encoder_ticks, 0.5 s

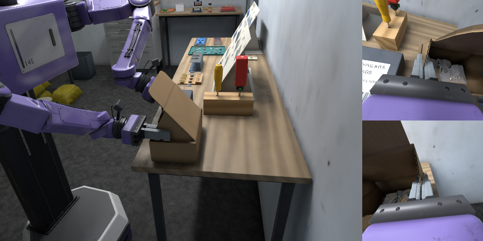R joints 84 30 53 107 -50 90 100, 585 -76 98, 98 16 -9, 16 -99 -1, 6. L joints 100 28 53 117 -6 96 94, 554 114 103, 85 15 -50, 18 -98 1, 6. Torso joints 747. Base. Camera 854 -686 530, -29 81 -51, 95 32 -5
3009,2393,2651,3269,1476,3071,3184,6,3184,2367,2655,3374,1978,3141,3112,6,747,0,0,2048

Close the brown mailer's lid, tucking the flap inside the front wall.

3008,2392,2652,3268,1475,3075,3183,4,3198,2378,2677,3420,2041,3163,3091,22,747,0,0,2048
